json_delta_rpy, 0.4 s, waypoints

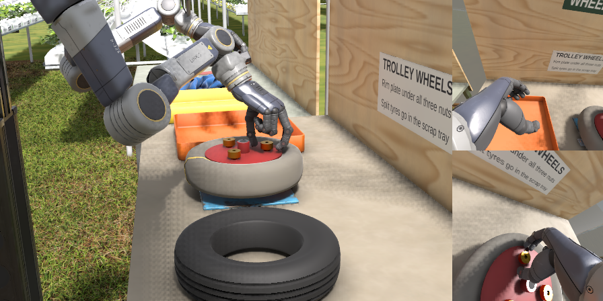R 495 -72 109, 0 0 -100, 85 -53 0, 46, tips 15 17 124, 24 77 125, 6 77 125, -10 40 67, -22 39 60. L 463 295 240, 23 -64 -73, -96 -27 -6, 63, tips 15 -8 124, 21 -86 125, 4 -86 125, -12 -87 122, -28 -89 109. Base. Camera 285 -1257 457, 9 95 -29, 99 -11 -3

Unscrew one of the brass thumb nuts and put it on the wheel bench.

{"right": {"position": {"x": 0.1, "y": -0.2, "z": -2.1}, "grip": 0.09, "thumb": {"thumb_x": 0.0, "thumb_y": 14.9, "thumb_z": -0.9}, "index": {"index_x": 0.0, "index_y": -13.5, "index_z": 0.1}, "middle": {"middle_x": 0.0, "middle_y": -13.2, "middle_z": -0.8}, "ring": {"ring_x": 0.4, "ring_y": 0.0, "ring_z": -0.2}, "little": {"little_x": 1.0, "little_y": 0.1, "little_z": -0.3}}, "left": {"position": {"x": 0.1, "y": 0.0, "z": -0.1}, "thumb": {"thumb_x": 0.3, "thumb_y": 0.1, "thumb_z": -0.1}, "index": {"index_x": 0.0, "index_y": 0.1, "index_z": -0.1}, "middle": {"middle_x": 0.0, "middle_y": 0.2, "middle_z": 0.0}, "little": {"little_x": 0.0, "little_y": 0.0, "little_z": 0.1}}}
